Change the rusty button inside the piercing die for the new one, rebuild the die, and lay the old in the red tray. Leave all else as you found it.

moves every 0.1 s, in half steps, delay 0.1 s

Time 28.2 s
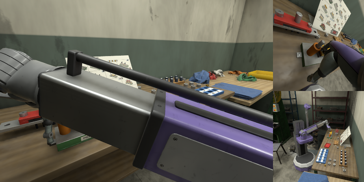C519 R444563335500600500511500599064t515490622i516602619m506536587r492531579l482532570e469519301

R576498517
R541500551i499503499
R511498547
R503498523
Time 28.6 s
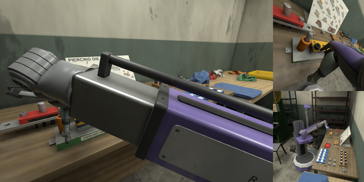C519 R454563341500600500511500599065t515490622i515603618m506536587r492531579l482532570e478520306

hold
hold
R507480504
R518462512
R545464530
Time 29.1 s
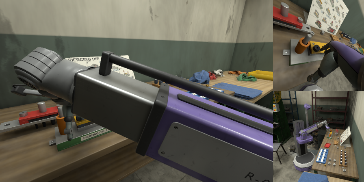C519 R455560341500600500511500599065t515490622i515604618m506536587r492531579l482532570e479517307

R570482545
R587492556
R588496557
R585504554
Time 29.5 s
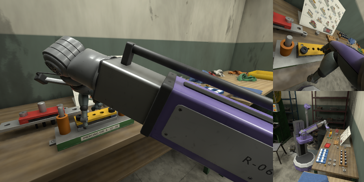C519 R468557350500600500511500599065t515490622i515604618m506536587r492531579l482532570e493515315

R574512548
R547524530
R520532514
R505524503
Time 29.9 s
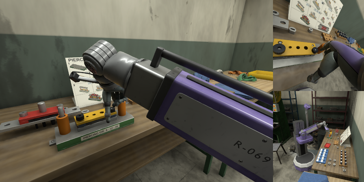C519 R480560358500600500511500599065t515490622i515604618m506536587r492531579l482532570e502519319

R502510500
hold
hold
R478500506
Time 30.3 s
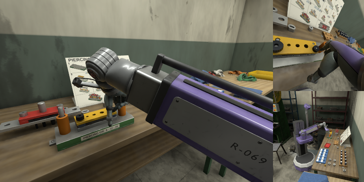C519 R480562358500600500511500599065t515490622i515604618m506536587r492531579l482532570e502520319

R455500509
R444500497
R452498474i502498501
R479500453i503494503
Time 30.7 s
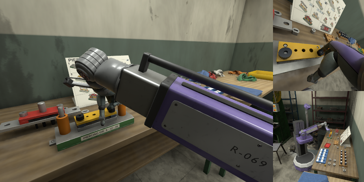C519 R471563358500600500512500599068t515490622i515610615m506536587r492531579l482532570e493520319

R509500445
R542500462i499490504
R557500489i497491503
R552500525i496495501
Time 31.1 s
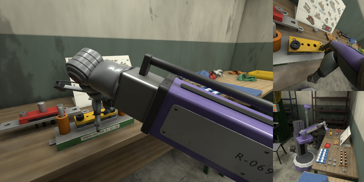C519 R475563351500600500511499599063t515490622i518600620m506536587r492531579l482532570e498521313

R525498546i498502499
R492498547
R466498536i499507498
R449498508i502507498
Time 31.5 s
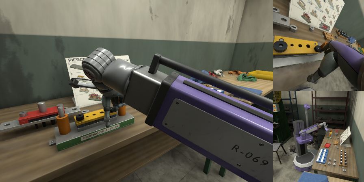C519 R476563359500600500512500599064t515490622i511603618m506536587r492531579l482532570e498520320

R449500477i505503500
R477500452i505497502
R509500445i503493503
R541498461i499491504
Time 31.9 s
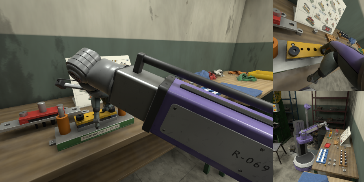C519 R470563353500600500511500599068t515490622i522610616m506536587r492531579l482532570e493520315

R555498489i495491503
R551500523i490491503
R529502547i493497500
R492500547i497501499
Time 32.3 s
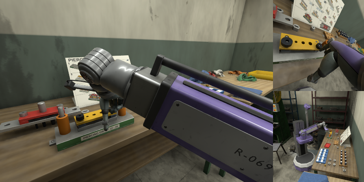C519 R478563355500600500511500599062t515490622i516599620m506536587r492531579l482532570e501521317

R466500536i499503499
R450498506i502507498
R449498477
R475498452i505496502
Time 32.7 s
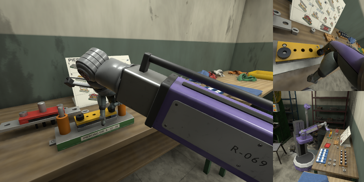C519 R471563358500600500512500599069t515490622i514611615m506536587r492531579l482532570e493520320

R508500442i503492504
R539500459i500490504
R556500487i496491503
R552500523i492493502
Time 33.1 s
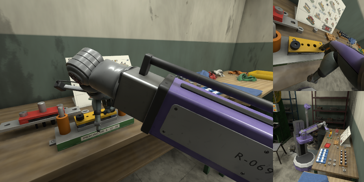C519 R475563351500600501510499599063t515490622i520601620m506536587r492531579l482532570e498521313

R528500544i495499500
R490498547i498502499
R464498536i499504499
R452498507i502506498
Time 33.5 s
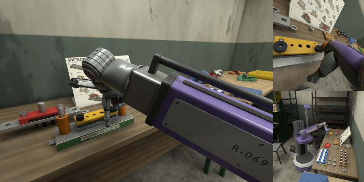C519 R476562359500600500512500599064t515490622i511603618m506536587r492531579l482532570e498520320

R449500477i505502500
R475500450i506497502
R508500442i504492504
R539500459i500490504
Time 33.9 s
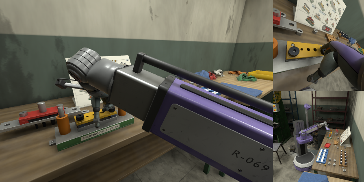C519 R470563353500600500511500599068t515490622i522610616m506536587r492531579l482532570e493520315

R555500489i496490504
R554500527i491490503
R540500553i492497500
R518498542i496502499
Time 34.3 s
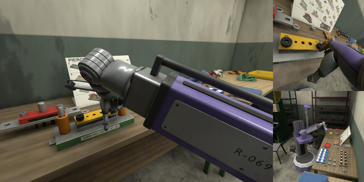C519 R479563356500600500511500599062t515490622i516598620m506536587r492531579l482532570e501521317

R507500518i499504499
Ri500505499
Ri501503499
hold
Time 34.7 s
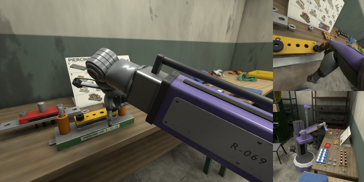C519 R480563358500600500511500599064t515490622i515603619m506536587r492531579l482532570e502521319

R477498503
R433498509
R418498493
R439498459
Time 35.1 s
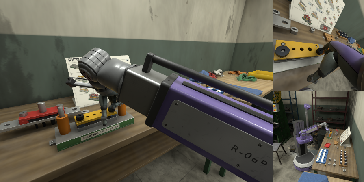C519 R470563359500600500512500599067t515490622i514608617m506536587r492531579l482532570e492520320

R501498443i502494503
R568498459i500499501
R584500497
R560500539
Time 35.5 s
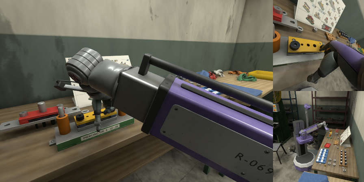C519 R477563351500600500511500599064t515490622i516602619m506536587r492531579l482532570e499521314

R501498555
R438498543
R420498504
R437500461i505497502
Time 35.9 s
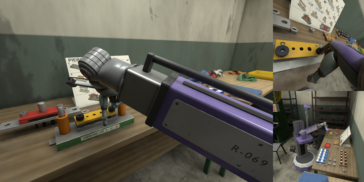C519 R471562359500600500512500599067t515490622i513609616m506536587r492531579l482532570e492520321

R500500441i503494503
R566498456
R584498497
R559498541i498502499
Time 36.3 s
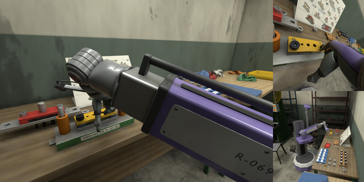C519 R477563351500600500511500599064t515490622i517602619m506536587r492531579l482532570e499521314

R499498555
R438498543
R420498504
R437500461i505497502
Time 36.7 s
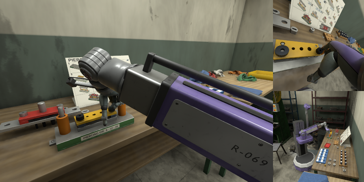C519 R471562359500600500512500599067t515490622i513609616m506536587r492531579l482532570e492520321

R498500440i504493503
R566498456i501498501
R584498497
R560500539
